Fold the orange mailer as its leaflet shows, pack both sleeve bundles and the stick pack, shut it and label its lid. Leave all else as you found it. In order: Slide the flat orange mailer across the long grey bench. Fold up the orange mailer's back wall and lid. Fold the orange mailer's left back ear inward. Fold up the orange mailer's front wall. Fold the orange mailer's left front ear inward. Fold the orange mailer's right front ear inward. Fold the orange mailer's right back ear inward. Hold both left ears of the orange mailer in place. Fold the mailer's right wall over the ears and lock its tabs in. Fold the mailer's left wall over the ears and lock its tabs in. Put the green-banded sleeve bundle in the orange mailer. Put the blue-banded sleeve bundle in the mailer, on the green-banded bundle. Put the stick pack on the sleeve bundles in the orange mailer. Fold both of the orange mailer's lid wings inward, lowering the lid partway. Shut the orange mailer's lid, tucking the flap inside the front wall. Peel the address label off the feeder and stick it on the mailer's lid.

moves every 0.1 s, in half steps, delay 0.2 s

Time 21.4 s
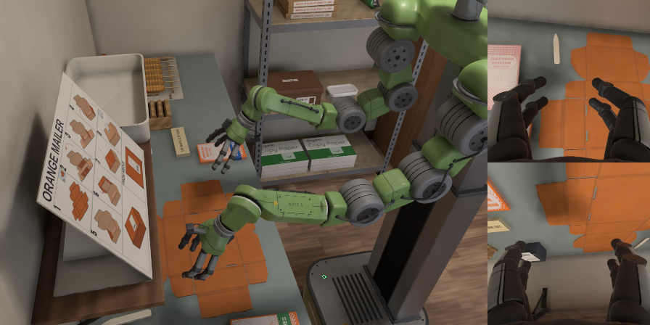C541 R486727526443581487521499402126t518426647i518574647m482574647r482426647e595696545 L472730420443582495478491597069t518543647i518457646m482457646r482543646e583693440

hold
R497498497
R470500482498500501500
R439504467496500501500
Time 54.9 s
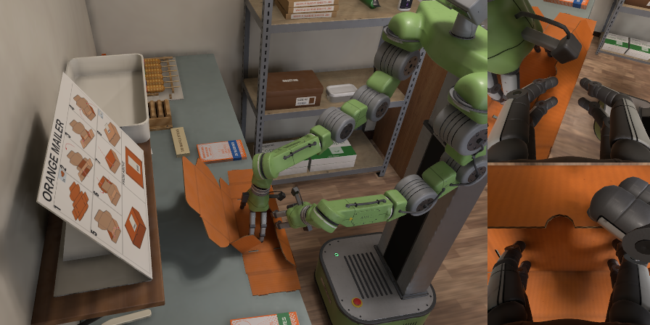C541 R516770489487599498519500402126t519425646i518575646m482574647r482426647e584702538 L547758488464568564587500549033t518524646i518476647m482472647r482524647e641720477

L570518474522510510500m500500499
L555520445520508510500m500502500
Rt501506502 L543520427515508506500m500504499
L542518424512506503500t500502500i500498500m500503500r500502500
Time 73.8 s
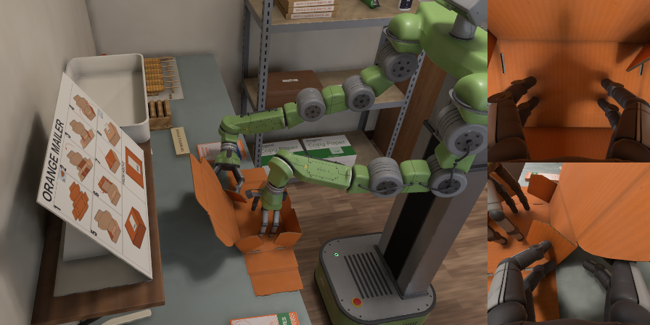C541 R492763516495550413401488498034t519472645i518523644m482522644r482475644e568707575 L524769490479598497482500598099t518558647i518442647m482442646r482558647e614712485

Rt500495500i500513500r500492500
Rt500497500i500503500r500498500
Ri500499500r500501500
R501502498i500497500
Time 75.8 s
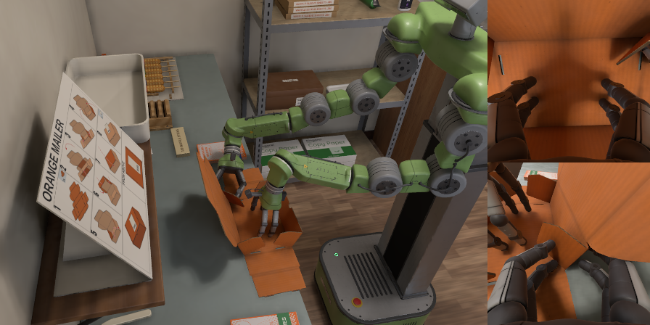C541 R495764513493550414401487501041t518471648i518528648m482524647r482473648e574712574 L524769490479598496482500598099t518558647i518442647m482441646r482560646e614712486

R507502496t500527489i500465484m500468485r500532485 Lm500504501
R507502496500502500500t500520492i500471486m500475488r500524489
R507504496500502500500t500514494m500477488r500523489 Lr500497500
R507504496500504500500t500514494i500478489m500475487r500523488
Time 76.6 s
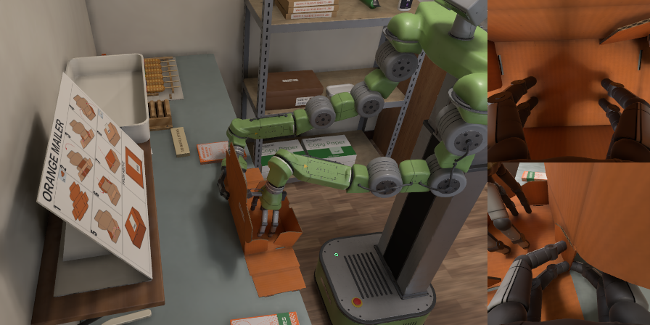C541 R497764513490550414401486504001t518491642i518508642m482509643r482493642e578714574 L524769490479598496482500598100t518558647i518442647m482441646r482560646e614712486

Rt500513494i500478488m500474485r500522488
Rt500512494i500479488r500521488 Lr500495501
Ri500479489m500475486r500520489
R504506493t500511495i500480490m500476486r500519489 L507502498m500507502
Ri500481490 L507480498r500494502
Rm500476487 L507450496500498500500t500499500i500502500m500504501r500496501
Rt500510495m500477487 L507422489500496500500t500493501i500511501m500508500r500491501
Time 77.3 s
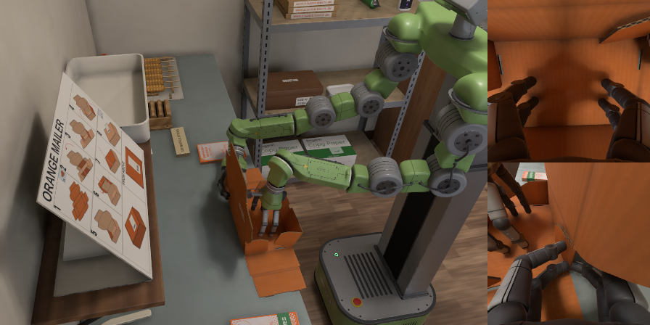C541 R497764512490550414401486504002t518491643i518508643m482508643r482493642e578714573 L525768490480598496482500598099t518558647i518442647m482445647r482556647e614712486

Ri500482491m500478488r500519490 L512418480500494500500t500484501i500523501m500519500r500479500
Ri500483491m500479488r500518490 L516430473500494500500t500497500i500503500m500500499r500499499
R506506500t500509496m500479489 L516448465t500501499i500499499m500498499r500502499
R510506501i500483492 L517468455501498498500t500503499
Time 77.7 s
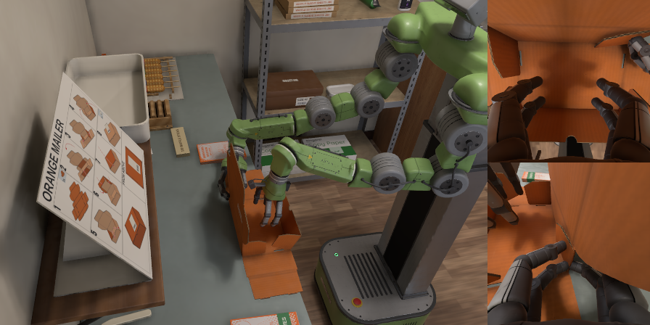C541 R497764512490549414401486504002t518491643i518508643m482508643r482493642e578714573 L527753487479598495479500598074t518547647i518457648m482457648r482542648e616706485

R512506503502504501500i500484492m500480489e506504500 L515480444501498496500t500498499i500501499m500501499r500500499e499498481
R515506504 L514488435t500497500i500504500m500504500r500496500
R517506505500504500500t500509496i500485493m500481490r500516491 L512492435501500498500t500489500i500517499m500517499r500483499
R517506505 L512498441t500495500i500503500m500503500r500496500
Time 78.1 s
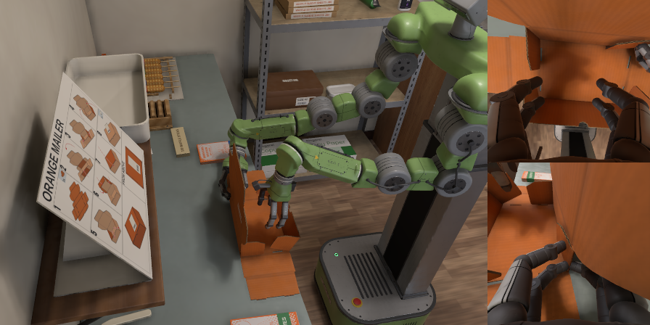C541 R498764512488550414401486505002t518490643i518508643m482507643r482493642e581715574 L529748476480598496478500597080t518549646i518453646m482453647r482547647e617705481

R511506505501502498500t500508496i500486493m500482490 L510502449i500503500m500503500r500497500
Ri500487494r500515492e508516500 L509506453t501500500i500499500m500499500r500501500
Rt500508497m500483491 L506508464t500498500i500499500m500499500r500501500
R504506501i500488494
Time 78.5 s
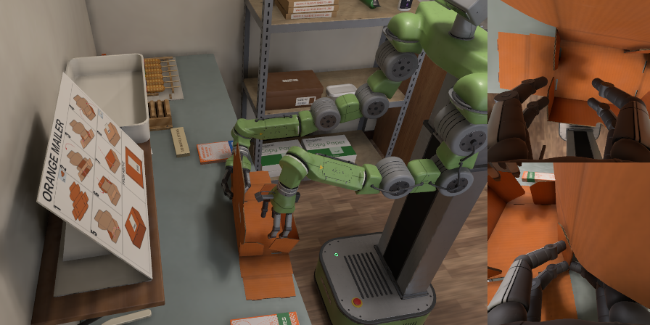C541 R500764513488550414401486506002t518490643i518508643m482507642r482493642e583716574 L531748465481598496478499598068t518543646i518459646m482459647r482541647e618705477

R504506501500502500500 L501500496
L502498501
Rt500506497i500489495m500485492r500513493
Ri500490496m500486493r500512494
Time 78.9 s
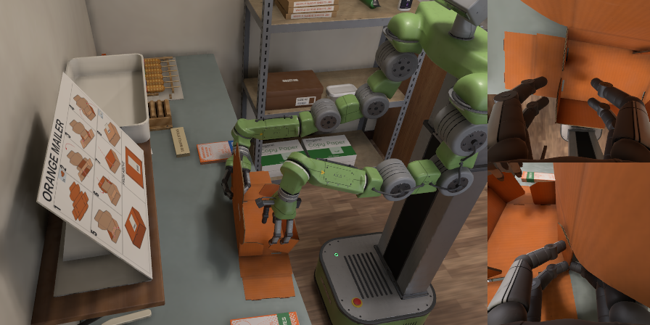C541 R500764513487549414401486507002t518490644i518508643m482507642r482493642e584717574 L531749462481598496478500598066t518541646i518459646m482459647r482541647e618706476

R503506503502498501500t500505497i500491496
R503506503502496501500m500487493r500511494
R503506505501492498500m500486493r500512494
R502506507501492498500t500507497i500489495m500485492r500514493
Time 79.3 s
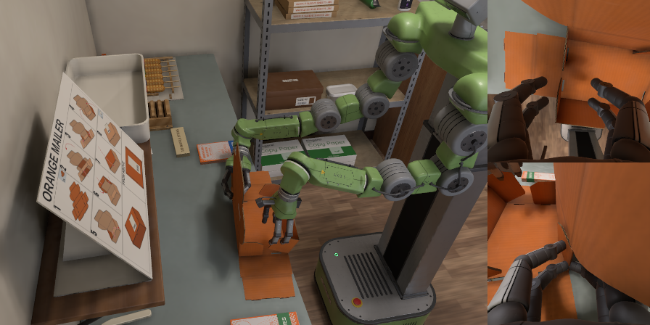C541 R500764513488550414401486506002t519490643i518508643m482507642r482493642e583717574 L532749462481598496478500598066t518541646i518459646m482459647r482541647e618706476

R502506509500492500500t500508497i500488494m500484491r500516492
R502506509500490500500i500487494m500484491
R502506507502490501500m500484492
R500506506t500506497i500488495m500486493r500515492
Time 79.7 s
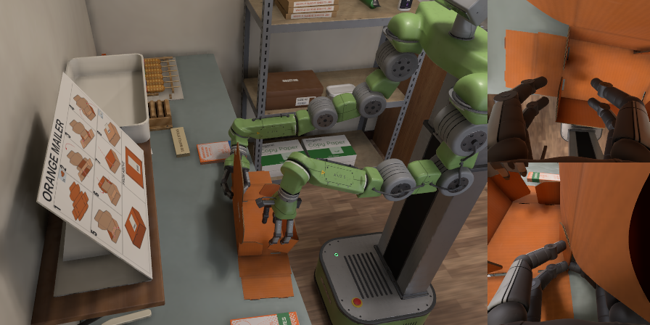C541 R500764514493549413401486500002t519491643i518508643m482506642r482492642e579715574 L532749462481598496478500598066t518541646i518459646m482459647r482541647e618706476

R503506505502496501500t500505497i500489495m500487493r500513493
R503506505t500504498i500491496m500489495r500513494
Ri500492496m500490495
hold
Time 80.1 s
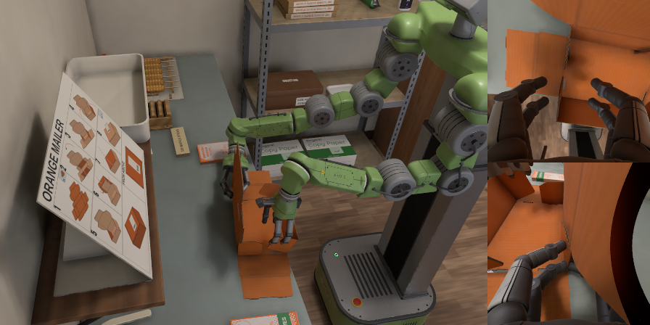C541 R500764514496550413401486496002t519490643i518508643m482506642r482492643e577713574 L532749462481598496478500598066t518541646i518459646m482459647r482541647e618706476

hold
Ri500491496r500513493 L498500499500502500500t500499500i500502500m500502500r500498500
Rm500489495r500514493 L493500496500504500500t500495500i500507500m500507500r500493500
Ri500490496 L491500493500506500500t500498500i500502500m500502500r500498500
Rm500489494 L493500494500506500500t500495500i500505500m500505500r500495500
L493500496500506500500t500495500i500504500m500504500r500496500
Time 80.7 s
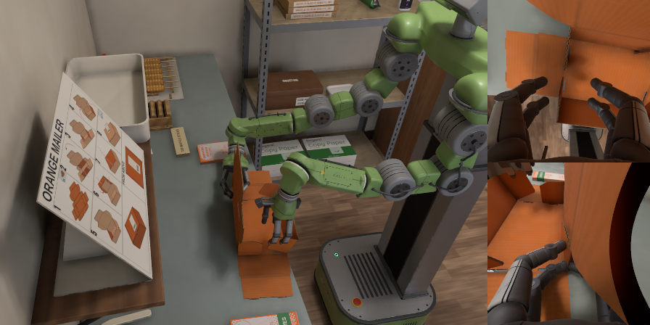C541 R500764514496550413401486496002t519491643i518509643m482506642r482492642e577713574 L530749462481598496480500598061t518539646i518462646m482462647r482538647e616705476

L491500495500504500500i500505500m500505500r500495500
L491502493500504500500t500495500i500505500m500505500r500495500
L491502493500506500500t500498500
L493504494500506500500t500493499i500510498m500510498r500490498
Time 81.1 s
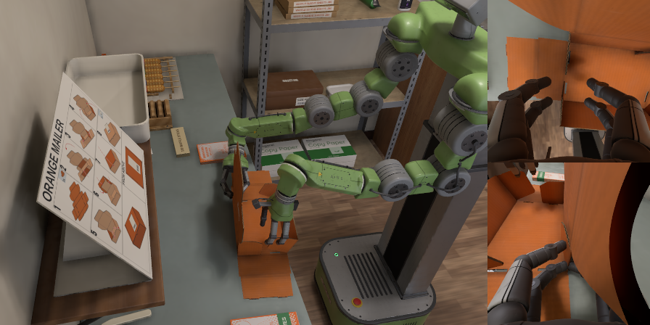C541 R500764514496550413401486496002t519490643i518508643m482506642r482492642e577713574 L529749461481598497483500599051t518534646i518466646m482466647r482534647e614705475

Ri500491496 L491504495500506500500t500496500i500504500m500504500r500496500
L493508496t500496500i500504500m500505500r500495500
L493514496500504500500t500496501i500503501m500503501r500497501
Rr500515492 L495530495499504502500t500499500i500501500m500501500r500499500
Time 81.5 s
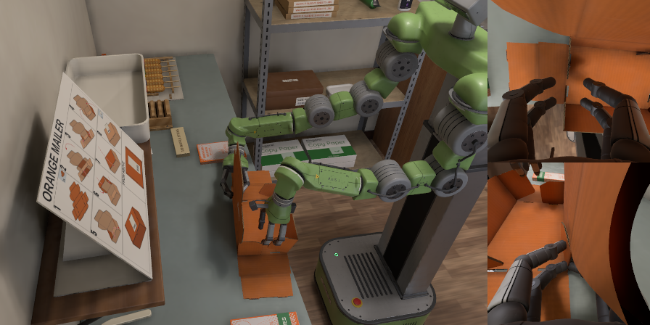C541 R500764514496550413401486496002t519490643i518509643m482506642r482492642e577713574 L527750459481598498487500599039t518528646i518473646m482473646r482527646e613705474

L497546497498504501500t500494499i500508498m500508498r500492498
L498548499t500498500i500502500m500502500r500498500
L500538500t500494498i500508498m500509498r500491498
L502520501t500501500i500498501m500497501r500503501
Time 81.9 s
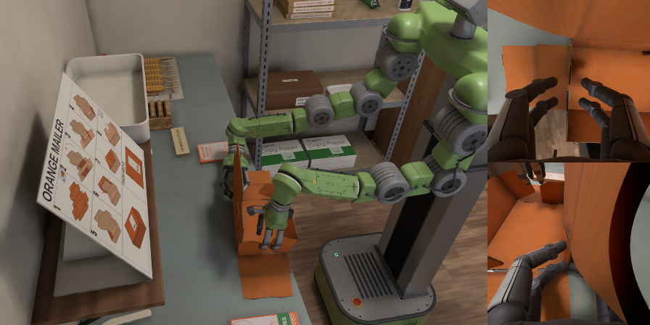C541 R500764514496550413401486496002t519491643i518509643m482506642r482492642e577713574 L525758458481598498490500599029t518523646i518478645m482479645r482521645e612708474

Lt500501501m500497501r500503501
Ri500490496
Lt500499501i500501501m500502501r500498501
Lt500495500i500504500m500505500r500495500
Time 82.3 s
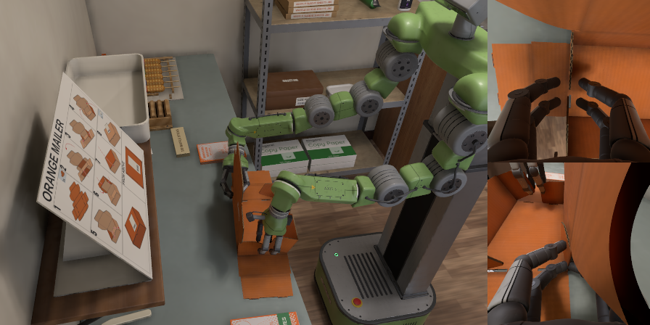C541 R500764514496550413401486496002t519491643i518509643m482506642r482492642e577713574 L526761458481598498490500599030t518523646i518477646m482477646r482523646e613710474

Lt500494500i500504500
Rm500489495 Lt500494500i500505500m500506500r500494500
Lt500495500i500504500m500505500r500495500
Lt500495500i500504500m500505500r500495500
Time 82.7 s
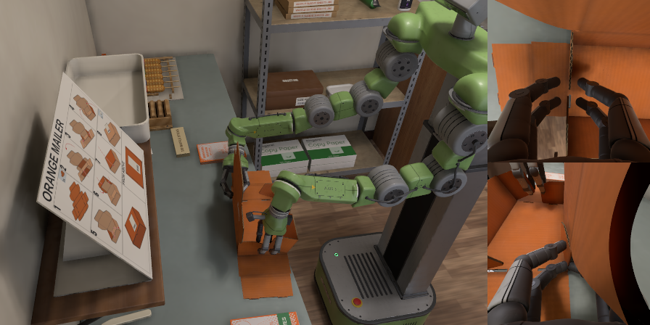C541 R500764514496550413401486496002t519491643i518508643m482506642r482492642e577713574 L526761458481598498490500599022t518519647i518480646m482481647r482519647e613710474

Ri500491496 Lt500495500i500505500m500505500r500495500
Lt500495500m500505500r500495500
Lt500495500i500505500m500505500r500495500
Lt500495500i500505500m500505500r500495500
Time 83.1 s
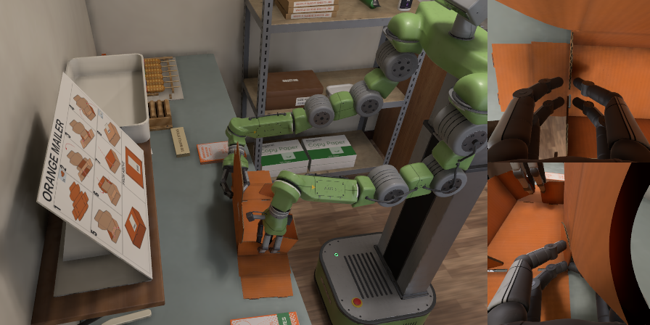C541 R500764514496550413401486496002t519491643i518509643m482506642r482492642e577713574 L526761458481598498490500599011t518512647i518485646m482487647r482513647e613710474

Lt500495500i500505500m500505500r500495500
Lt500499500i500505500m500506500r500495500
L500500500i500505500m500501500r500499500
Ri501491497 Lt500494497i500507497m500508496r500492496
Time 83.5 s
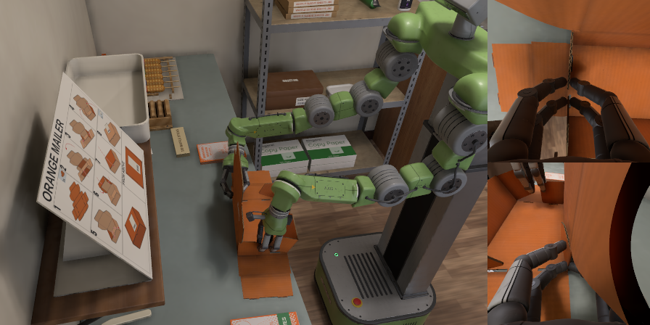C541 R500764514496550413401486496002t519491643i518509643m482506642r482492642e577713574 L526761458481598498490500599001t518507647i518490647m482491647r482508647e613710474

Lt500488494i500513493m500515492r500485492
Lt500484492i500518490m500521489r500479489
L501498504
L502498517
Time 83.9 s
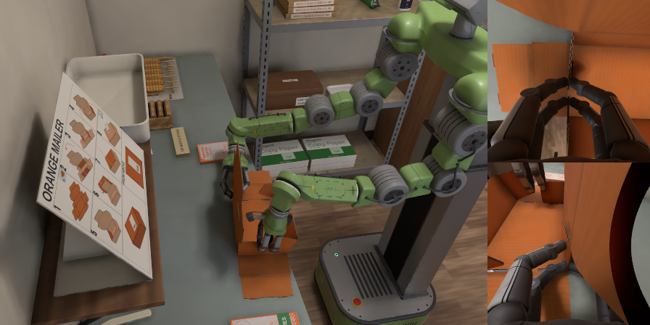C541 R500764514496550413401486496002t519491643i518509643m482506642r482492642e577713575 L525761458481598498490500599000t518506646i518492646m482493647r482507646e613710474

Rt499503499m501490495 L503498528t500487494
Ri501492497m501490495r501515492 L502498523
Ri501492497m501490495
Ri501492497r501514493
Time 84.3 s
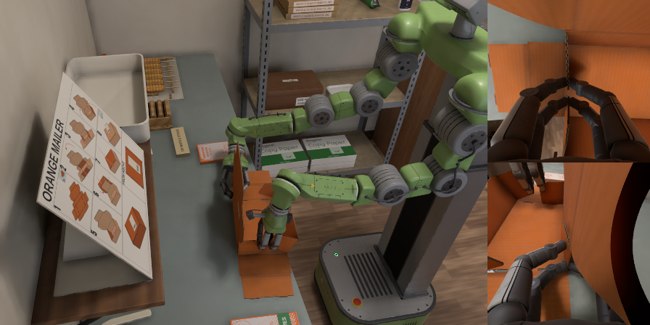C541 R500764514496550413401486497002t518490643i518509643m482506642r482492642e577713575 L526761461481598497490501599000t518505646i518491646m482493647r482507646e613710476

Ri501492497r501514493
Rt500503499i501493497
Ri501493497m501491496r501513493
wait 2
L506498510502498501500
L510498515502494501500
L514498516502490501500
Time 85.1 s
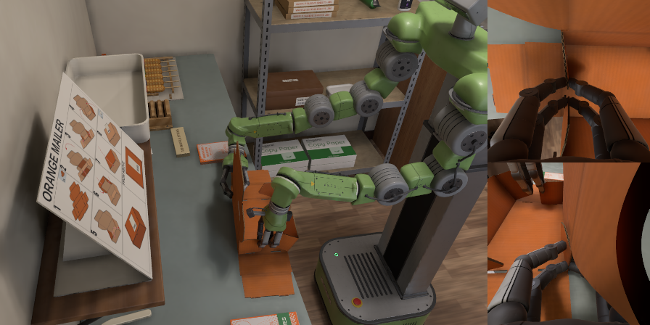C541 R500764515496550413401486497002t518491644i518509643m482506642r482492642e577713575 L526761462481598497489501599000t518504646i518491646m482493647r482507646e614710476

Ri501492497m500490495r500513493 L515498514500490500500
Rm500489495r500514493 L517498515500490500500
Ri500491497 L517500515502490501500
L515500514502492501500t500489495i500520490
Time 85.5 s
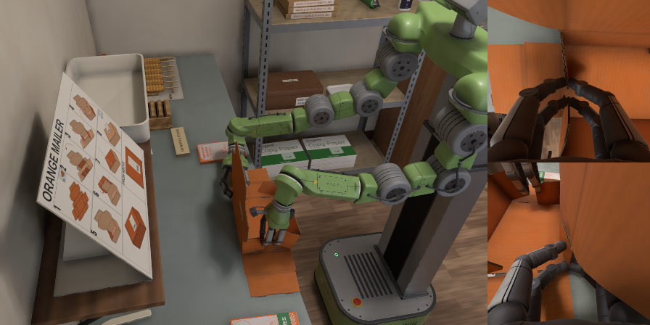C541 R500764515496550413401486496002t518491644i518509643m482507642r482492642e577713575 L529761464481598496483501599000t519504646i518491646m482493647r482507646e617710477

Rt500504498m500488494 L511500511500494500500
R502506499501500498500i500492497 L502508507498496506500
Rr500513493 L493518502498498514500
L489530501497500518500
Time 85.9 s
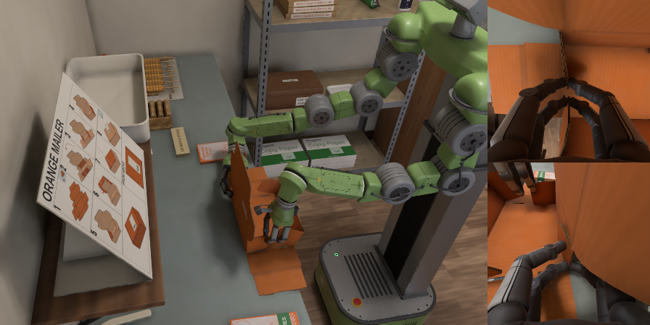C541 R500764515496550413401486496002t518490643i518508643m482507643r482493642e576713575 L531761466481598495478501598000t519504646i518491646m482493647r482507646e620711478

Rt500505498i500491496m500486493r500514493 L491542502497500518500
Ri500490496m500485493 L496550501498500516500t500488494i500519491
R504506495t500505498 L499552502498500514500
L501548502
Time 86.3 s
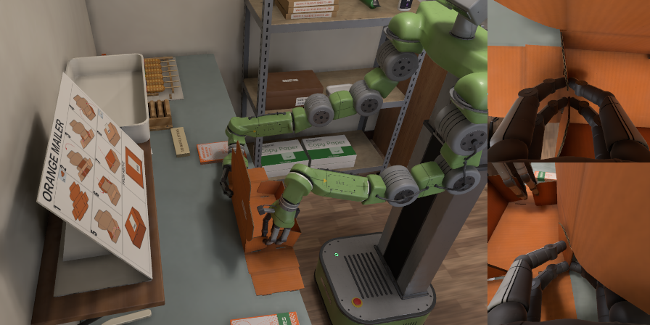C541 R500764515496550413401486496002t518490643i518508643m482507643r482493642e576713575 L529764466468594492477500597000t519504646i518491645m482493646r482507646e626717479

L504546501
L506538502
hold
Ri500491496
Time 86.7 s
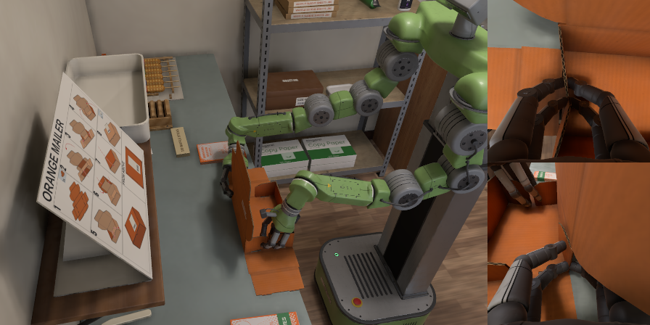C541 R500764515496550413401486496002t518490643i518508643m482507643r482493642e576713575 L528768466461592491477500597000t519503645i518490645m482493646r482507646e628719479

Rt500504498m500486493r500513493
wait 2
Rt500502499i500495498m500493497r500507497
Rt500500501i500499500m500499500r500501500
Rt500499500i500501500m500501500r500499500
Rt500498500i500501500m500501500r500498500
Rt500497500i500502500m500501500r500497500
Rm500501500
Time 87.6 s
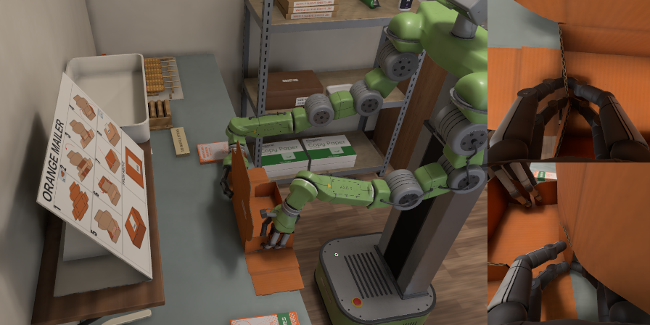C541 R500764515496550413401486496006t518489643i518511644m482510643r482492642e576713575 L528768466462592491477500597000t519503645i518490645m482493646r482507646e628719479

Rt500498500
hold
R500500500500504500500m500500499
R503500503500512500500
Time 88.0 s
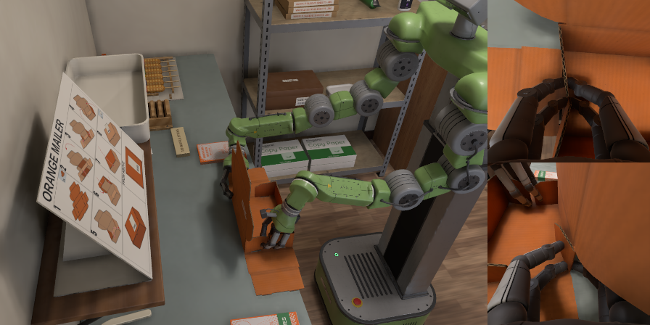C541 R500765515497550413401487496010t518486644i518512644m482511644r482490642e576713574 L528768466461592491477500597000t519503645i518490645m482493646r482507646e628719479

R506498508500516500500t500495501i500506501m500507501r500494502
R503498518501512498500t500491502i500509502m500510502r500491503
R496500530499510496500t500488503i500512502m500513503r500488504
R490500545498510493500t500488503m500509502r500490503
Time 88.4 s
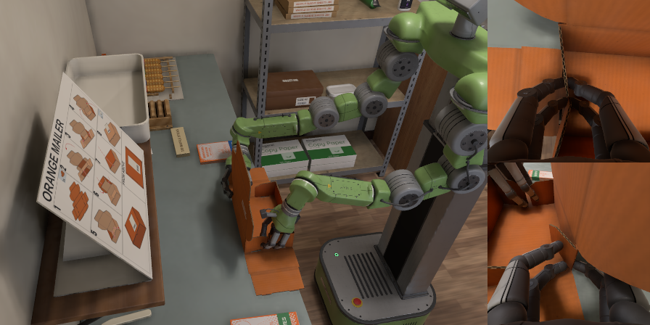C541 R501764517490550414401487504019t518481644i518516645m482517644r482486643e582716575 L528768466461592491477500597000t519503645i518490645m482493646r482507646e628719479

R488504557498512493500t500494501r500493501 L508532502500502500500
R484502566498514491500t500499500r500495501 L508528502498502506500
R496498576499514489500t500503499i500498500m500499500r500501500 L510526503497500512500e534528505
R518488584499516487500t500509498i500489497m500490497r500511497 L510522503496500515500
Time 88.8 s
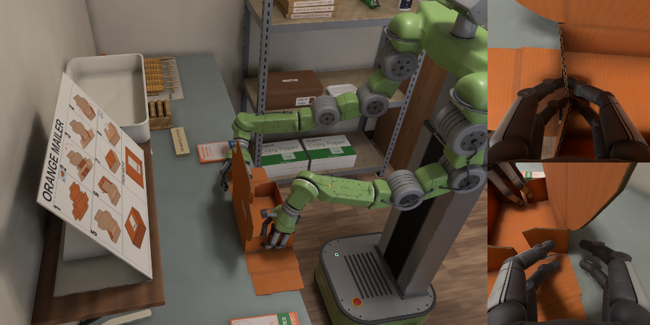C541 R499765528485550414401492513038t518471647i518525646m482526646r482476646e583717580 L528768466459591490477500597000t519503645i518490646m482493646r482507646e630720480

R544488581496520476500t500504500i500498500m500498500r500501500 L510520503496500513500
R561488566491526458500t500506499i500492498m500491498r500508498
R566494553486532444500t500499501i500505502m500503502r500495502
R562496540485534436500i500504501
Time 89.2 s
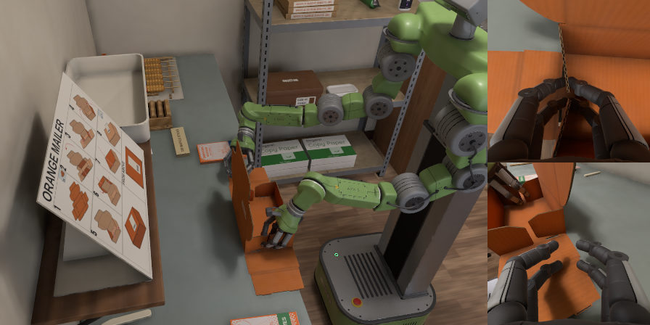C541 R505763544481550416404510527026t518478646i518520645m482521645r482480645e592718586 L528767466451587488477500597000t519504646i518490646m482493646r482506646e635723480

R554498531483534433500
R546498527483534433500i500502500
R546500527484534431500
R545498525486532432500
